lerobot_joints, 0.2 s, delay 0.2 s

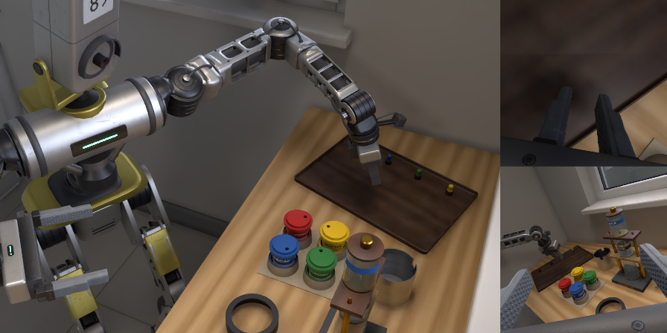R joints 47 30 2 110 -74 80 -13, 433 -141 390, 23 97 -7, 96 -24 -14, 110. L joints 60 101 -68 104 -102 73 62, 341 570 95, 17 25 -95, 82 -58 0, 26. Torso joints 316. Base. Camera 1036 -279 1025, -62 43 -65, 57 82 0
{"right_j1.pos": 47.2, "right_j2.pos": 30.5, "right_j3.pos": 2.3, "right_j4.pos": 109.9, "right_j5.pos": -74.5, "right_j6.pos": 80.3, "right_j7.pos": -13.4, "right_grip.pos": 100, "left_j1.pos": 59.9, "left_j2.pos": 101.2, "left_j3.pos": -68.0, "left_j4.pos": 104.2, "left_j5.pos": -102.1, "left_j6.pos": 72.7, "left_j7.pos": 62.2, "left_grip.pos": 23, "t1.pos": 316.3, "forward.pos": 0.0, "left.pos": 0.0, "turn_left.pos": 0.0}

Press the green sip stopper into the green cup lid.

{"right_j1.pos": 47.4, "right_j2.pos": 30.5, "right_j3.pos": 2.2, "right_j4.pos": 109.9, "right_j5.pos": -74.5, "right_j6.pos": 80.4, "right_j7.pos": -13.3, "right_grip.pos": 100, "left_j1.pos": 57.9, "left_j2.pos": 97.0, "left_j3.pos": -68.6, "left_j4.pos": 81.4, "left_j5.pos": -99.1, "left_j6.pos": 66.1, "left_j7.pos": 47.1, "left_grip.pos": 23, "t1.pos": 315.5, "forward.pos": 0.0, "left.pos": 0.0, "turn_left.pos": 0.0}
